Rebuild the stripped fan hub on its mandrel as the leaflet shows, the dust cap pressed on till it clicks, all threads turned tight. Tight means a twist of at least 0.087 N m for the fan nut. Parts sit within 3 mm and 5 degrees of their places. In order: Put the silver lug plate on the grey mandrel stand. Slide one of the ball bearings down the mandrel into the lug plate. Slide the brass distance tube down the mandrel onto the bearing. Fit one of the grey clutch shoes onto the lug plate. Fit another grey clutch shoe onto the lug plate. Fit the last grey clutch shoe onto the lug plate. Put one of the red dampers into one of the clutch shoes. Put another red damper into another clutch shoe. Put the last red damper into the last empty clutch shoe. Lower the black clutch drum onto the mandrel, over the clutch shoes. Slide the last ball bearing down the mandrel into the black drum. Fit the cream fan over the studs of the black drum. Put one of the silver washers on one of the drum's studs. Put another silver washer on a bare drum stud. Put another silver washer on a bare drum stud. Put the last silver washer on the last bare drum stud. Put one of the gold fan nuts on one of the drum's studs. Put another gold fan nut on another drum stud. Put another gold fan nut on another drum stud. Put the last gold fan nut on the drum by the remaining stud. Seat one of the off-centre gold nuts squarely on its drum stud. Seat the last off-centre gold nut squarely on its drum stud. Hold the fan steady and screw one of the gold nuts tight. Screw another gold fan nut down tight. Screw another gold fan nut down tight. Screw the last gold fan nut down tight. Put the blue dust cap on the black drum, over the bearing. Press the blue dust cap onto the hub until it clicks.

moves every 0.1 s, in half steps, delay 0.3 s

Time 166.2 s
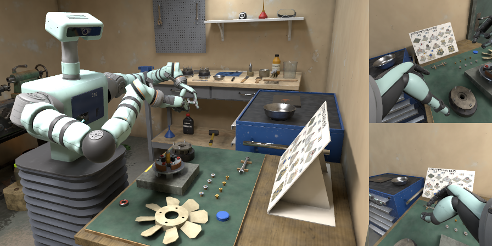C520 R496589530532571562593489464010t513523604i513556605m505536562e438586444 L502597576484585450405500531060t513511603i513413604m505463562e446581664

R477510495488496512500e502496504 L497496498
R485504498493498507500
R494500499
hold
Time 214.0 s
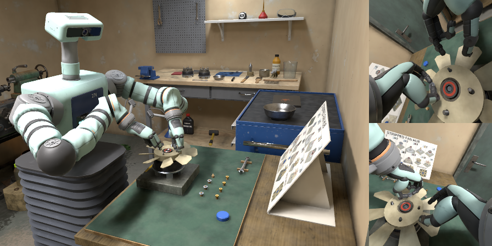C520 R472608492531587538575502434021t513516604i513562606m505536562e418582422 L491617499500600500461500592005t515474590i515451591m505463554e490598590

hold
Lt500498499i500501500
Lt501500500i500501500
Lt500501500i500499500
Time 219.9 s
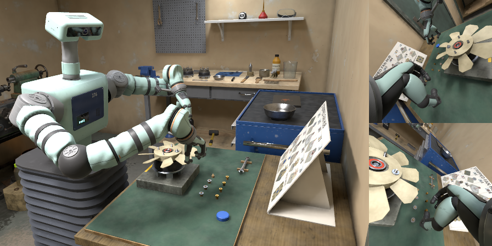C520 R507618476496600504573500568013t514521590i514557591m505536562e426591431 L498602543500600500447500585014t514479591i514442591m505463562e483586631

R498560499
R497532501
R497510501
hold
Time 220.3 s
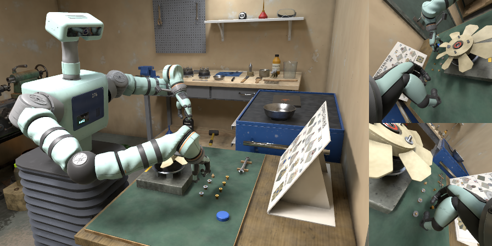C520 R511634474500600500561500579013t514521590i514557591m505536562e428599437 L498602543500600500447500585014t514479591i514442591m505463562e483586631

hold
hold
hold
hold
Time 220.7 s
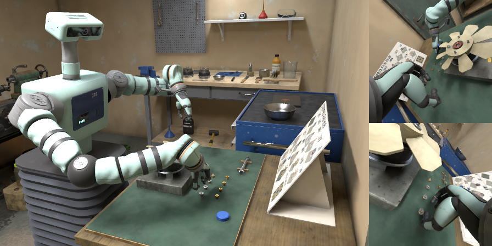C520 R511639474500600500561500579013t514521590i514557591m505536562e427601438 L498602543500600500447500585014t514479591i514442591m505463562e483586631

R497496498
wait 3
R497516501
R496534500
R496530500
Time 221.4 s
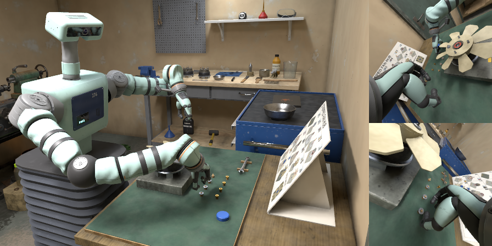C520 R510639474500600500561500579013t514521590i514557591m505536562e427601438 L498602543500600500447500585014t514479591i514442591m505463562e482586631

R497518501
R497508501
R497502501
hold
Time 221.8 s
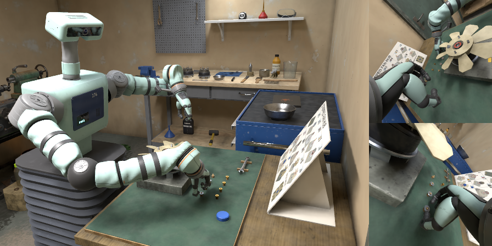C520 R510645474500600500561500579013t514521590i514557591m505536562e427604439 L498602543500600500447500585014t514479591i514442591m505463562e483586631

hold
hold
R497498501
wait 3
Rt500505500i500495500
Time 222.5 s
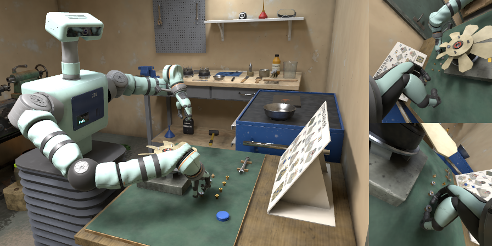C520 R510646474500600500561500579013t514521590i514557591m505536562e427604440 L498602543500600500447500585014t514479591i514442591m505463562e482586631

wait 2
Ri500495500
Rt500502500
Ri500495500
Ri500499500
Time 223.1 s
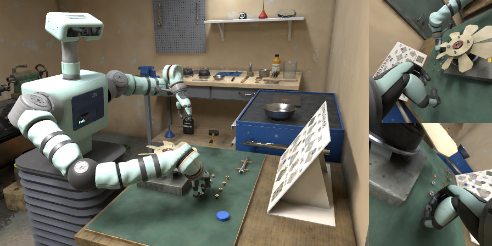C520 R510646474500600500561500579007t514525590i515553591m505536562e427605440 L498602543500600500447500585014t514479591i514442591m505463562e482586631

Rt500500499i500498499
Rt501502498i501497498m500500498
Rm500500497
Rt501504499i501496498
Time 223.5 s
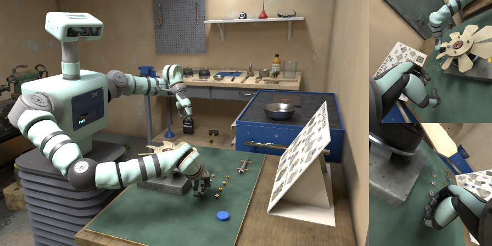C520 R510646474500600500561500579005t514526591i515550592m505536562e427604440 L498602543500600500447500585014t514479591i514442591m505463562e482586631

Rm500500497
Rm500500497
hold
Rm500500497
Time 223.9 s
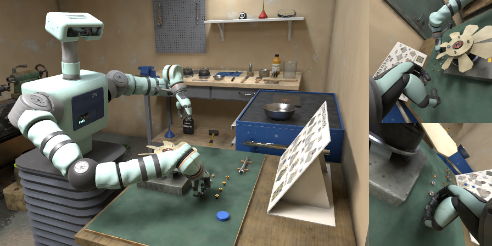C520 R510646474500600500561500579005t515526590i516550591m505536560e427604440 L498602543500600500447500585014t514479591i514442591m505463562e483586631

hold
hold
hold
hold
R497492501
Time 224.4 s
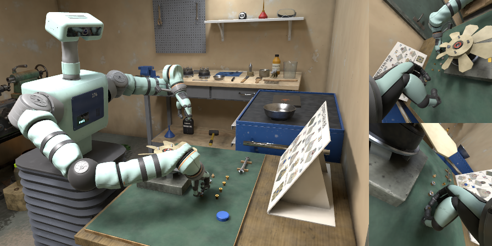C520 R510646474500600500561500579004t515526590i516550591m506536555e427604440 L498602543500600500447500585014t514479591i514442591m505463562e482586631

R497486501
R498478499
R498468499
R497454501
R497442501
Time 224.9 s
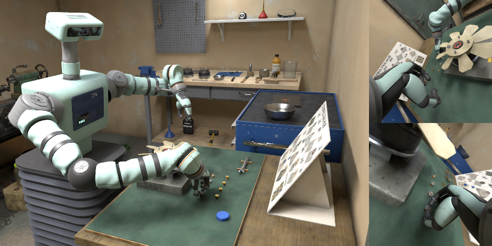C520 R510645474500600500561500579004t515526590i516550591m506536555e427604439 L498602543500600500447500585014t514479591i514442591m505463562e483586631

R496436500
R494434501m500501499
R492434505500502500500
R486438508500506500500
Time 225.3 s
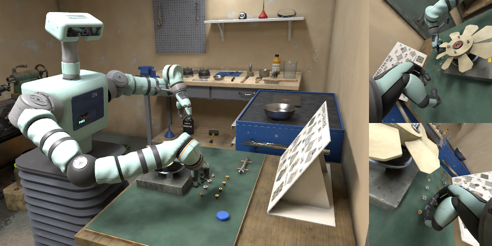C520 R510636474500600500561500579004t515526591i516550591m506536555e428600437 L498602543500600500447500585014t514479591i514442591m505463562e483586631

R478442512500510500500
R469448516500512500500
R460456523500516500500
R455464527502520501500
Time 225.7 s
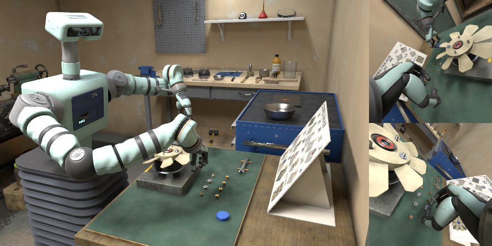C520 R509622475500600500563500578005t515526591i516550591m506537554e428593434 L498602543500600500447500585014t514479591i514442591m505463562e483586631

R454472528502520501500e484496483
R453480530502520501500
R454486528500520500500
R454488528500520500500
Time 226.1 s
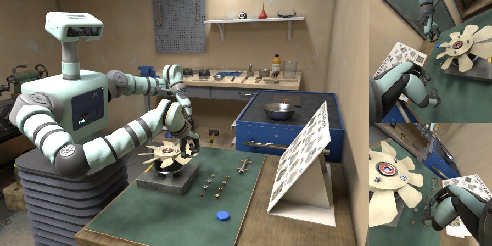C520 R501613480501600499572500569005t515526591i516550591m506537554e424589429 L498602543500600500447500585014t514479591i514442591m505463562e482586631

R453488530502522501500
R453490530502522501500
R453492530502520501500
R455498527502520501500
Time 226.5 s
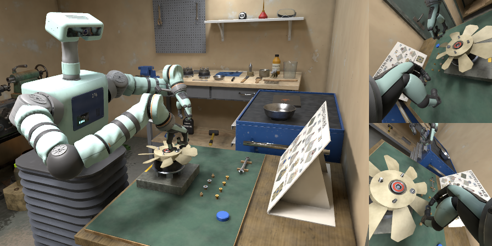C520 R491610486501600499582500557005t515526591i516550591m506537554e421587425 L498602543500600500447500585014t514479591i514442591m505463562e483586631

R466514521500516500500
R477528514499508502500
R489520507501504503500
R494508501
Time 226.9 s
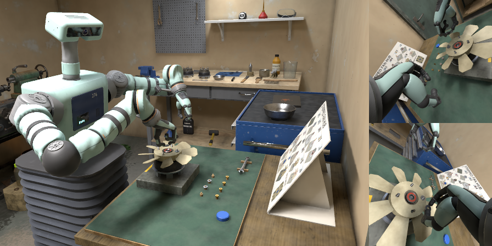C520 R482609493501600500591499542005t515526591i516550591m506537554e420584423 L498602543500600500447500585014t514479591i514442591m505463562e483586631

R498502499500500500500
R498498499
hold
hold
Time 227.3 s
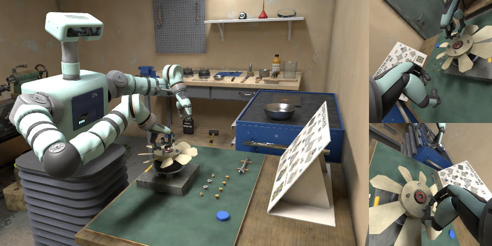C520 R479613495500600500593500538005t515526591i516550591m506537554e420586424 L498602543500600500447500585014t514479591i514442591m505463562e483586631

R498500499
R497504498
R497506498
R498506499
R497506501
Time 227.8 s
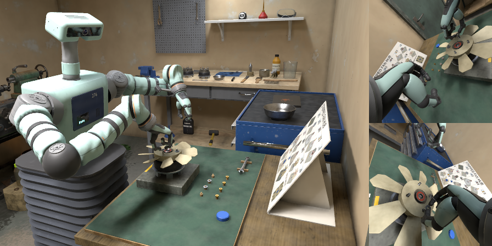C520 R479614495500600500592500538005t515526591i516550591m506537554e419586424 L498602543500600500447500585014t514479591i514442591m505463562e483586631

R497504501
R498504499
R498506499
hold
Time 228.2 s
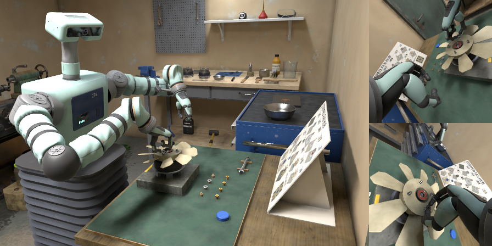C520 R479616494500600500592500538005t515526591i516550591m506537554e419588424 L498602543500600500447500585014t514479591i514442591m505463562e483586631

hold
R497498501
hold
hold
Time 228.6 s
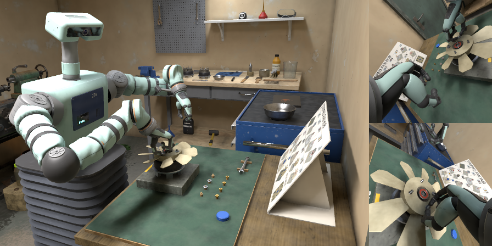C520 R479617494500600500592500538005t515526591i516550591m506537554e419589424 L498602543500600500447500585014t514479591i514442591m505463562e483586631

hold
Rt500502499i500498499
Rt500500499i500499500
Rt500499500i500501500
Rt500498500i500502500
Rt500497501i500503500
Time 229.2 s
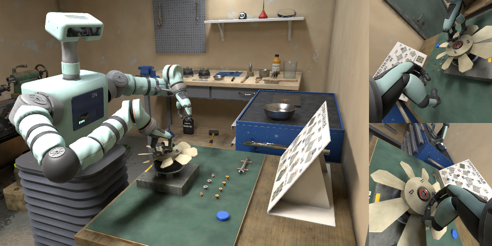C520 R479617494500600500592500538005t515526591i515550591m506537554e419589424 L498602543500600500447500585014t514479591i514442591m505463562e483586631

Rt499495501i499507500m500499503
Rt499497500m500500505
Ri499505500m500500505
Rm500500505
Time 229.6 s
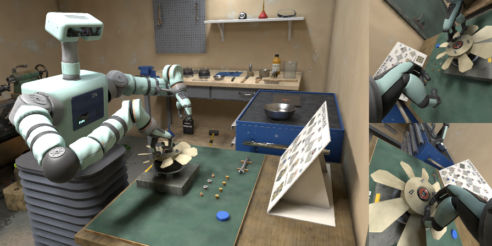C520 R479617494500600500592500538008t515523591i515552592m506537554e419589424 L498602543500600500447500585014t514479591i514442591m505463562e483586631

hold
R497488501m500500503
R497470501
R507456497501494498500
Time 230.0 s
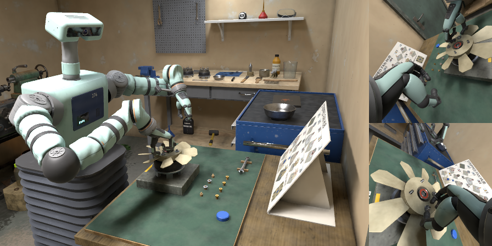C520 R479617494500600500592500538013t514521591i514558592m506537560e419589424 L498602543500600500447500585014t514479591i514442591m505463562e483586631

R523450493501484498500
R537464490500476500500e514496511
R546488486500470500500
R553504483500466500500
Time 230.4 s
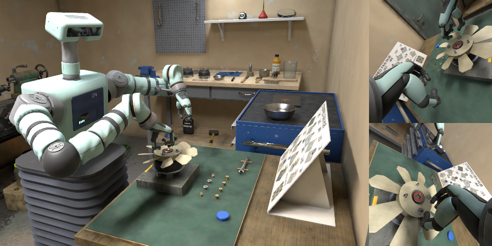C520 R480611494500600500591500542014t514521591i514558592m505537562e419585423 L498602543500600500447500585014t514479591i514442591m505463562e483586631

R553506483500466500500
R552506485499466497500
R551508486499466497500
R551512486498466499500
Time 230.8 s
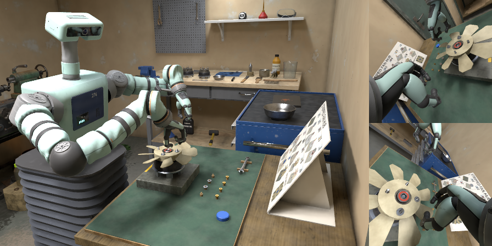C520 R492609491499600500578500562014t514521591i514558592m505537562e423586426 L498602543500600500447500585014t514479591i514442591m505463562e482586631

R552518485498466499500
R552532485499466497500
R550550484499468497500
R539570486498474499500
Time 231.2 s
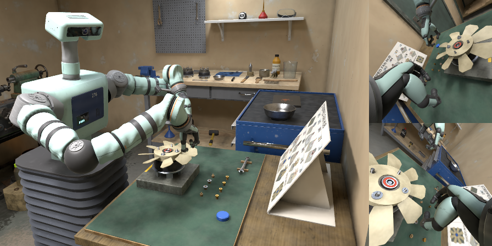C520 R504612488499600500559500581014t514521591i514558592m505537562e429588433 L498602543500600500447500585014t514479591i514442591m505463562e483586631

R521586492498484499500
R508582498499492497500
R501566498
R497544498
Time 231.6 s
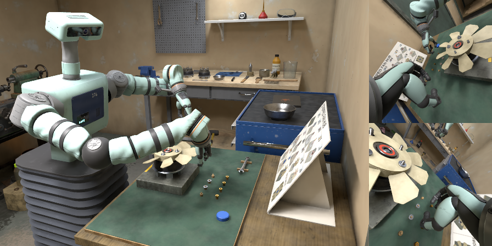C520 R514625485499600501540500592014t514521591i514558592m505537562e437591444 L498602543500600500447500585014t514479591i514442591m505463562e483586631

R496520500
hold
hold
hold
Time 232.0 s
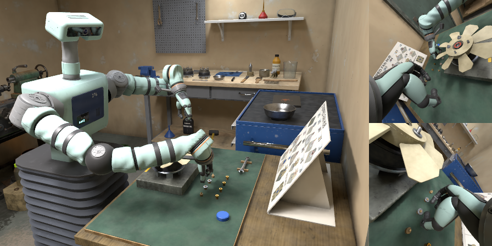C520 R515639485500600501538499593014t514521591i514558592m505537562e437597449 L498602543500600500447500585014t514479591i514442591m505463562e482586631

R496518500
R496536500
R497532501499502502500
R497520501
R497510498
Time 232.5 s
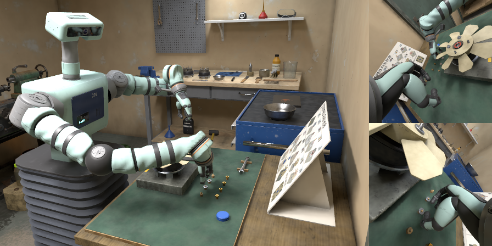C520 R515641485500600500538499593014t514521591i514558592m505537562e436599449 L498602543500600500447500585014t514479591i514442591m505463562e482586631

hold
hold
hold
Rt501505500i501495500
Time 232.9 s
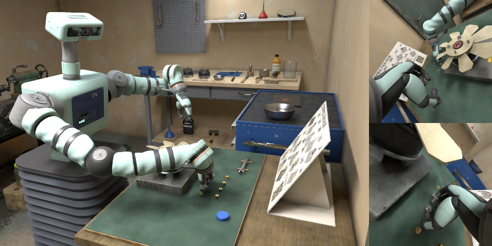C520 R515647485499600500539500592014t514521591i514558592m505537562e436601451 L498602543500600500447500585014t514479591i514442591m505463562e482586631

hold
Ri501495500
Ri500495500
Rt500501500i500495500
Rt500501500i500495500
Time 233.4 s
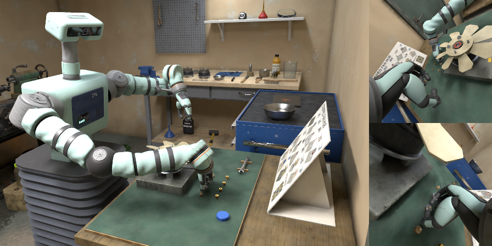C520 R515647485500600500539500592008t514525591i515554592m505537562e436601451 L498602543500600500447500585014t514479591i514442591m505463562e482586631

Rt500499499i500499499
Rt500502498i500498498m500500498
Rm500500497
Rt501504499i501496499
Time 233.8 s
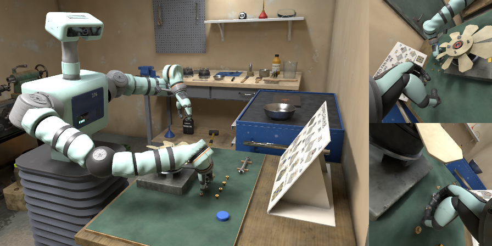C520 R515646485500600500539500592005t515526591i515550592m506537562e436601451 L498602543500600500447500585014t514479591i514442591m505463562e482586631

Rt500503499i500497499m500500497
Rt500501500m500500497
Ri500498499
hold
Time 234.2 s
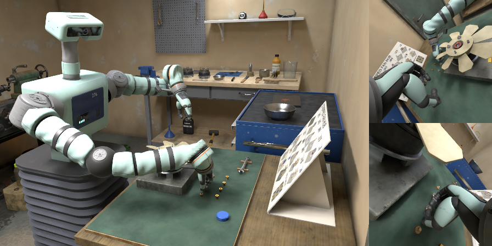C520 R515647485500600500539500592005t515526590i515550592m506537560e436601451 L498602543500600500447500585014t514479591i514442591m505463562e482586631

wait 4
R497494501
R497486501
R497476498
R497468498
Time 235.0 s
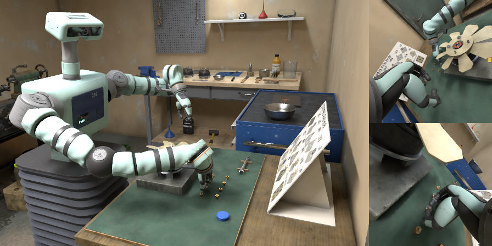C520 R515647485500600500539500592005t515526590i515550592m506537557e436601451 L498602543500600500447500585014t514479591i514442591m505463562e482586631

R496454500
R496440502
R497434501
R496434500t500502499i500497499
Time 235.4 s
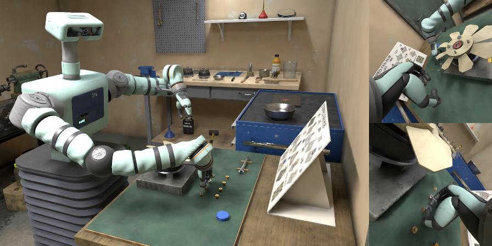C520 R515643484500600500539500592005t515526590i515550591m506537557e436599450 L498602543500600500447500585014t514479591i514442591m505463562e482586631

R491436504500502500500
R485438509500506500500
R480442518501508498500
R472448523500512500500
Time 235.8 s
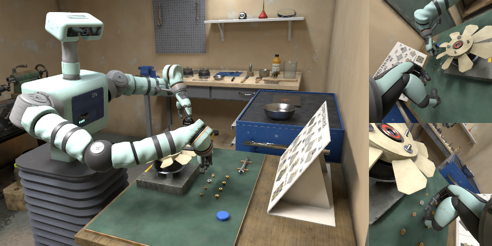C520 R514629485500600500539500592005t515526590i515550591m506537557e437593447 L498602543500600500447500585014t514479591i514442591m505463562e482586631

R466456528502516501500t501503499
R460464534502518501500t501504499i501496499
R456474537500520500500m500500499
R455480538502522501500t500505498i501495498m500500498
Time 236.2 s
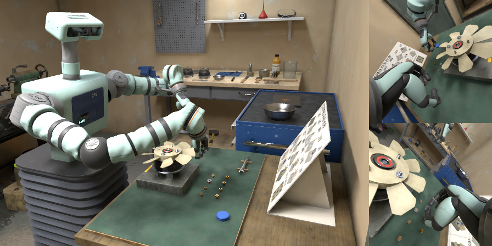C520 R511617488500600499545501589005t515526590i515549592m506537557e436589442 L498602543500600500447500585014t514479591i514442591m505463562e482586631

R457484539502522501500
R458488538500520500500t500505498
R456488537503520499500
R455490538502522501500
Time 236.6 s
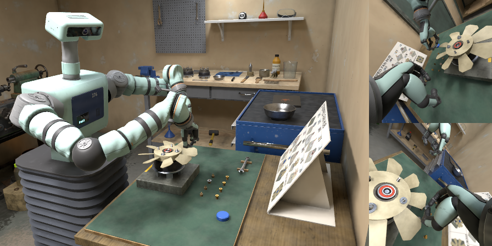C520 R502611497500600499559500581005t515526591i515549592m506537556e432588437 L498602543500600500447500585014t514479591i514442591m505463562e482586631

R455492538500522500500
R458496538500520500500
R469514528502514501500
R480526518502508501500
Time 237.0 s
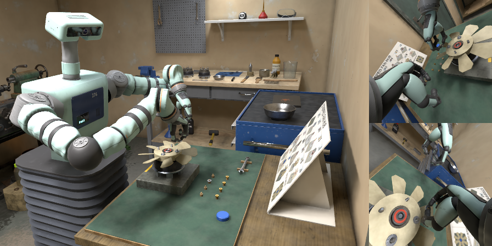C520 R493609505500600500571500570005t515526591i515549592m506537555e431586435 L498602543500600500447500585014t514479591i514442591m505463562e482586631

R489520507502504501500t501504499i501496498m500501499
R494508501t500502499i500497498m500501500
Rt500503499m500500501
Rm500499502
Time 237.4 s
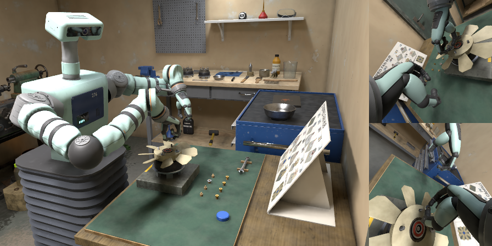C520 R486612512501600500579500562005t515526591i515549592m506537555e431586435 L498602543500600500447500585014t514479591i514442591m505463562e483586631

hold
R498498499
hold
R498502499
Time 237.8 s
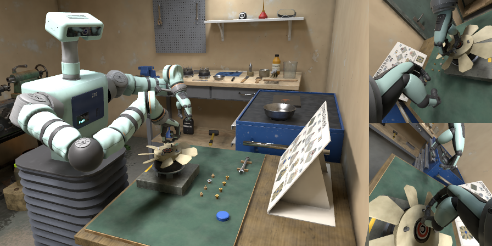C520 R486613512500600500579500561005t515525591i515549592m506537556e431587435 L498602543500600500447500585014t514479591i514442591m505463562e483586631

R497504501
R497506501
R497506501
R498506499
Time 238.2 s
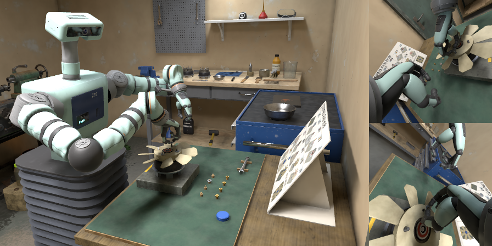C520 R486614512500600500579500561005t515525591i515549592m506537556e431588435 L498602543500600500447500585014t514479591i514442591m505463562e483586631

R498506499
R498504499
R498504499
hold
